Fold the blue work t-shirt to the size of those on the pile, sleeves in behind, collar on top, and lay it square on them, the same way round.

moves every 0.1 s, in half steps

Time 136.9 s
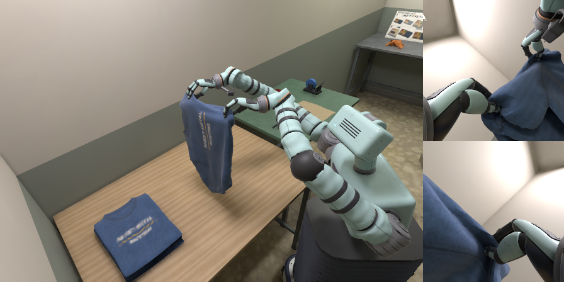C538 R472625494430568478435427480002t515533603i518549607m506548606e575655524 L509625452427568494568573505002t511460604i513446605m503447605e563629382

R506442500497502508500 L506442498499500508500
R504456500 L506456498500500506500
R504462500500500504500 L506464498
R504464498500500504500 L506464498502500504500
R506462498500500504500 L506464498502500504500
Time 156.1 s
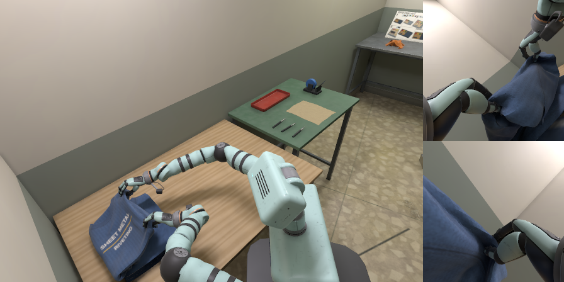C538 R388714439433571477433429477002t515533603i518549606m506548606e503687472 L426715398429570498570571501002t511460604i513446605m503447605e469667332

R523518514500496498500 L521516514e498548504
R523518514 L521516514e500548504
R523518512500496498500 L521518514502502500500e502548506
R521518514 L521518514502502498500e504548506
R521516514502496498500 L521518514e506546506
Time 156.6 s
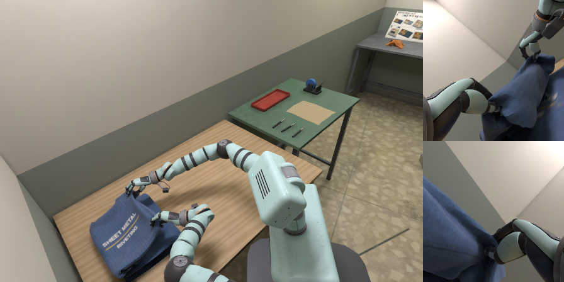C538 R393720444435572475433430475002t515533603i518549606m506548606e506685475 L431720402430572499572570501002t511460604i513446605m503447605e469680333

R521518512 L521518512e508546507
R519518512500498498500 L519518512500502498500e508542507
R519516512500498498500 L519518512
R519516512502498498500 L519518512
R519518514500496498500 L519516512500502500500
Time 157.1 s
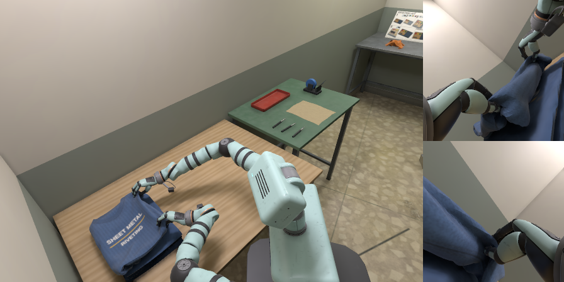C538 R399727449437573474432432472002t515533603i518549606m506548606e509685477 L436727407431573499573569501002t511460604i513446605m503447605e471690336

R519518514500496498500 L519518512500502498500
R519516512 L519518512
R519518512502498498500 L519518512500500498500e515522513
R519518512 L519516512e515530509
R513512507 L515514507e512522507
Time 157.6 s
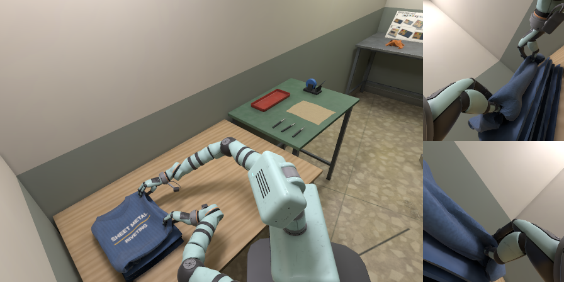C538 R403733452439574473432433470002t515533603i518549606m506548606e511685479 L441733411433574499574567500002t511460604i513446605m503447605e475696340

R510508505 L510510503e508512507
R508508503 L506506502
R508508503 L506506502
R506508502 L508508503
R506506500 L508508501
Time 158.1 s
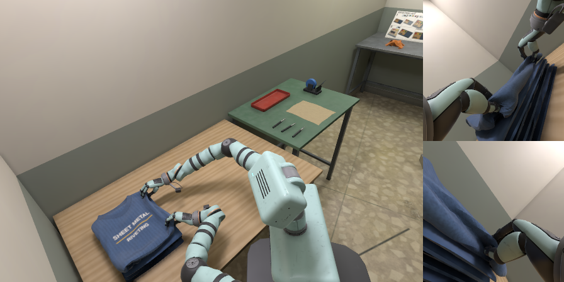C538 R405736454439574473432433470002t515533603i518549606m506548606e512687479 L442736412433574500574567500002t511460604i513446605m503447605e477698341

R506502498 L506504498
hold
R502498498
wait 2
R502498498500498498500t502528485i498475488 Lt506468482
Rt500515493i499487494m498495496 Lt504483492i504513496m501503498
